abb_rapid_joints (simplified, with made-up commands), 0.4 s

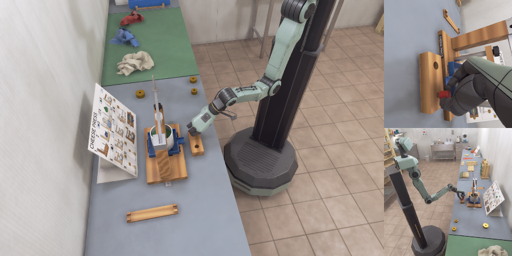R joints 15 5 109 -18 -71 -23, 583 -218 915, -3 -53 -85, 100 -6 0, 6, tips 19 38 148, 21 73 149, 8 52 85, -13 49 75. Torso joints 698. Base. Camera 1307 311 1969, -53 -39 -75, -58 82 -3
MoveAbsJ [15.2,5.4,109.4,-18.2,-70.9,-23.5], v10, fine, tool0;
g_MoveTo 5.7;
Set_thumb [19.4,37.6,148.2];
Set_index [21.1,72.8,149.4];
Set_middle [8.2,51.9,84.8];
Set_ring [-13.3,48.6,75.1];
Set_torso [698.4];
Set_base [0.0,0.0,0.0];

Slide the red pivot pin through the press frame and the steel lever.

MoveAbsJ [15.2,6.5,112.0,-17.8,-74.3,-24.7], v60, fine, tool0;
g_MoveTo 0.0;
Set_thumb [20.6,52.6,144.2];
Set_index [23.2,59.1,145.8];
Set_middle [8.2,51.8,79.5];
Set_ring [-13.3,49.2,71.2];
Set_base [0.1,0.0,0.0];
